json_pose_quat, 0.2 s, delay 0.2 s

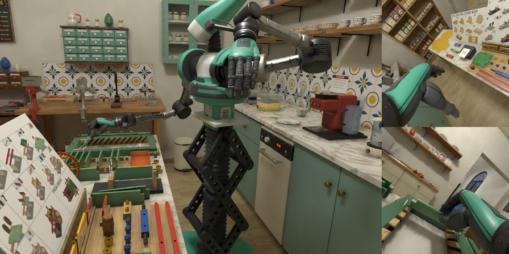R 566 -314 948, 69 -10 -71, 71 -11 70, 2, tips 16 37 124, 24 54 126, 7 55 125, -10 43 56, -22 42 51. L 235 567 1279, 1 0 -100, -57 -82 -1, 96, tips 15 12 123, 21 -106 124, 4 -106 125, -13 -107 122, -28 -104 102. Base. Camera 614 1180 1366, -37 -89 -25, -92 38 2
{"right": {"position": [0.566, -0.314, 0.948], "rotation": [0.283, 0.702, 0.604, 0.250], "gripper": 0.002, "thumb": [0.016, 0.037, 0.124], "index": [0.024, 0.054, 0.126], "middle": [0.007, 0.055, 0.125], "ring": [-0.010, 0.043, 0.056], "little": [-0.022, 0.042, 0.051]}, "left": {"position": [0.235, 0.567, 1.279], "rotation": [0.001, -0.955, 0.297, -0.006], "gripper": 0.096, "thumb": [0.015, 0.012, 0.123], "index": [0.021, -0.106, 0.124], "middle": [0.004, -0.106, 0.125], "ring": [-0.013, -0.107, 0.122], "little": [-0.028, -0.104, 0.102]}, "base": [0.000, 0.000, 0.000]}

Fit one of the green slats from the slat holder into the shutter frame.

{"right": {"position": [0.570, -0.310, 0.940], "rotation": [0.293, 0.706, 0.600, 0.236], "gripper": 0.000, "thumb": [0.017, 0.049, 0.120], "index": [0.023, 0.048, 0.124], "middle": [0.006, 0.048, 0.122], "ring": [-0.011, 0.043, 0.056]}}
